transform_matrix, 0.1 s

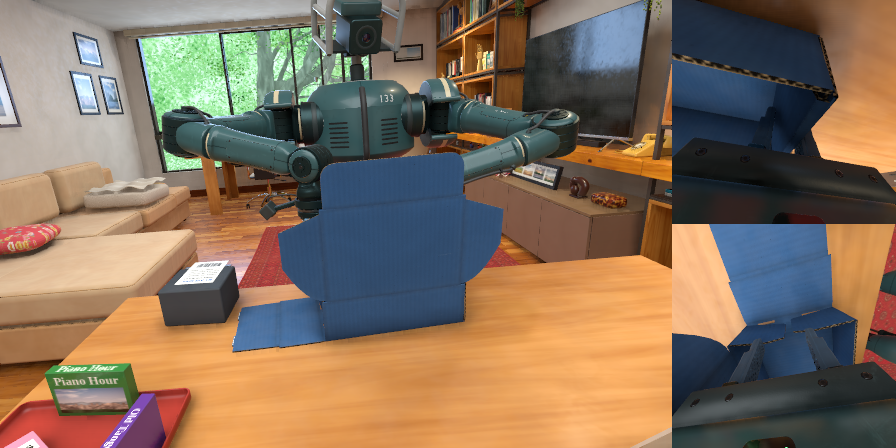R 477 -129 85, 2 0 -100, -100 -9 -2, 58. L 451 98 39, 44 5 -90, -9 100 1, 25. Base. Camera 1118 -109 377, -96 2 -29, 4 100 -7
right matrix: 0.089 -0.996 0.016 0.477 -0.996 -0.089 0.004 -0.129 -0.002 -0.016 -1.000 0.085; gripper: 0.058
left matrix: -0.894 -0.087 0.440 0.451 -0.074 0.996 0.047 0.098 -0.442 0.010 -0.897 0.039; gripper: 0.025
base: 0.000 0.000 0.000

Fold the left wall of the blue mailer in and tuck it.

right matrix: 0.091 -0.996 0.009 0.475 -0.996 -0.091 0.001 -0.130 0.000 -0.009 -1.000 0.080; gripper: 0.059
left matrix: -0.894 -0.087 0.439 0.451 -0.093 0.996 0.008 0.105 -0.438 -0.034 -0.899 0.038; gripper: 0.015
